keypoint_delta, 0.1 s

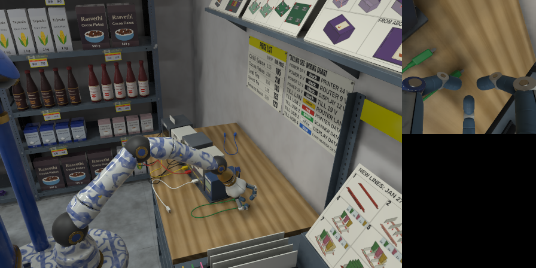R 187 895 1076, 53 84 12, 60 -27 -75, 26, tips 0 -21 133, 19 11 132, -18 11 132. Base. Camera 1790, -1 46 89, 100 2 0

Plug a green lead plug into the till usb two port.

R492514512519490502519484493t500500500i500500500m500501500
